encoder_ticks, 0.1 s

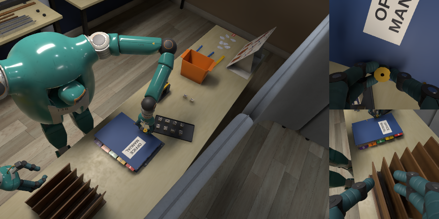R joints 35 61 6 110 108 -98 46, 399 -256 270, 0 68 -73, 100 -5 -4, 29, tips 0 -24 145, 12 23 146, -12 23 146. L joints 89 77 -102 119 -101 58 -87, 380 282 54, 0 0 -100, -87 -49 0, 14, tips 0 16 144, 12 -16 146, -12 -15 146. Torso joints 466. Base. Camera 870 -216 1152, -38 49 -78, 65 75 15
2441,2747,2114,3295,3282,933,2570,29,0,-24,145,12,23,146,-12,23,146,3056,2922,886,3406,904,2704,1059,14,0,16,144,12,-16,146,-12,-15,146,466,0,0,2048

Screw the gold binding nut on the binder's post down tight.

2441,2748,2115,3296,3283,933,2571,29,0,-24,145,12,23,146,-12,23,146,3084,2924,854,3408,911,2689,718,0,0,-2,135,12,-1,140,-12,1,139,466,0,0,2048
